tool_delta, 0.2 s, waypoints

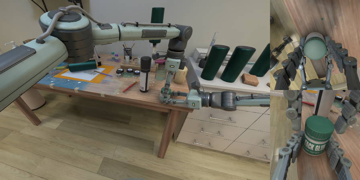R 157 356 422, -79 34 50, 54 0 84, 49. L 155 306 423, -1 100 1, 37 -1 93, 61. Camera 1068, 0 60 80, 100 0 0

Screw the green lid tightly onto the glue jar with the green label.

R500500500500500500488 L499500499500500482483
